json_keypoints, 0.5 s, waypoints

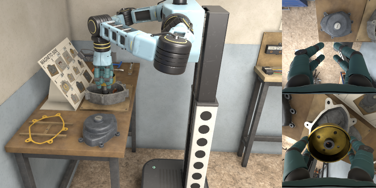R 418 -13 988, -1 0 -100, 51 -86 -1, 97, tips 19 -56 132, 19 57 132, -19 58 132, -19 -58 131. L 344 320 1107, 0 0 -100, 0 -100 0, 23, tips 19 19 131, 19 -20 131, -19 -20 131, -19 20 131. Base. Camera 157 1164 1520, 5 -88 -47, -100 -6 0
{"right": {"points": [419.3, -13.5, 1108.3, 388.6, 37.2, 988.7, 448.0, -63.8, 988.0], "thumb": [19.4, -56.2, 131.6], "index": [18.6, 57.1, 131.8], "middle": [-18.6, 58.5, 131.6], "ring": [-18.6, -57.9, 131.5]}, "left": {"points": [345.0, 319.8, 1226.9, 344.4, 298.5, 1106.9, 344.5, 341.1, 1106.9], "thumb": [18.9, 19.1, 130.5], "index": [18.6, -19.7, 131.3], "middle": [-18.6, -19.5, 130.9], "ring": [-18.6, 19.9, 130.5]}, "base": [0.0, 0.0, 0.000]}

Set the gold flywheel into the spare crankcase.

{"right": {"points": [419.0, -13.5, 1090.3, 392.1, 30.8, 970.6, 443.9, -57.3, 970.0], "thumb": [18.8, -25.6, 132.6], "index": [18.6, 8.4, 129.3], "middle": [-18.6, 8.7, 129.5], "ring": [-18.6, -8.9, 129.3]}, "left": {"points": [344.5, 319.8, 1227.0, 344.0, 298.8, 1107.0, 344.1, 340.8, 1107.0], "index": [18.6, -19.6, 131.4], "middle": [-18.6, -19.2, 130.2], "ring": [-18.6, 20.4, 130.5]}}
